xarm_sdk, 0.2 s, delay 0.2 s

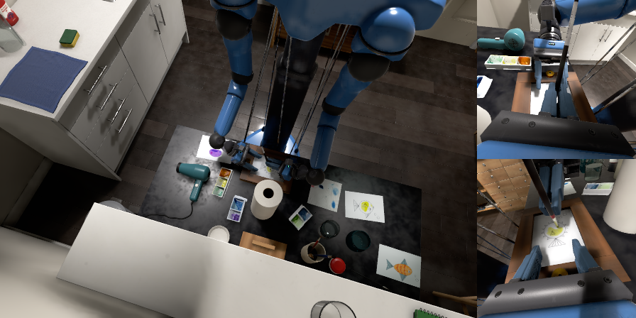R 257 -22 38, -7 87 -49, 100 8 0, 60. L 257 36 93, -14 -89 -44, -99 15 0, 8. Base. Camera 773 73 1244, -38 -14 -91, -38 93 2
right.set_servo_cartesian([256.8, -22.2, 38.0, 180.0, -60.5, 94.4])
right.set_gripper_position(542)
left.set_servo_cartesian([257.1, 36.1, 93.2, -179.4, -63.7, -99.4])
left.set_gripper_position(76)
base.move(0.0, 0.0, 0.0)

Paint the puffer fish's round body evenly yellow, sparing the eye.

right.set_servo_cartesian([256.6, -22.1, 34.0, 180.3, -59.8, 94.0])
left.set_servo_cartesian([246.5, 41.4, 93.1, -179.6, -63.7, -99.1])
left.set_gripper_position(0)
